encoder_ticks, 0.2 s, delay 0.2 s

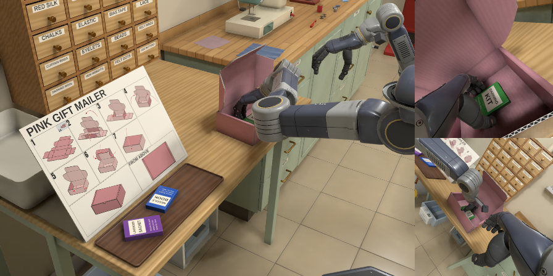R joints 72 53 -45 133 69 -100 11, 384 -237 987, 16 6 -98, 91 37 17, 66, tips 15 6 125, 21 87 126, 4 87 125, -12 88 122, -27 90 109. L joints -3 75 -87 66 41 -71 69, 575 -99 821, 0 0 -100, -99 11 0, 68, tips 15 -5 125, 21 -88 126, 4 -88 125, -12 -89 122, -27 -90 109. Torso joints 497. Base. Camera 25 1050 1554, 45 -71 -54, -84 -54 0
2862,2646,1536,3563,2831,909,2178,66,15,6,125,21,87,126,4,87,125,-12,88,122,-27,90,109,2015,2904,1063,2798,2510,1237,2835,68,15,-5,125,21,-88,126,4,-88,125,-12,-89,122,-27,-90,109,497,0,0,2048

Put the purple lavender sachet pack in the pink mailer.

2863,2644,1534,3563,2829,910,2177,66,15,6,125,21,87,126,4,87,125,-13,88,122,-27,90,109,2046,2979,1113,2878,2569,1140,2816,68,15,-5,125,21,-89,126,4,-88,125,-12,-89,122,-28,-91,109,498,0,0,2048
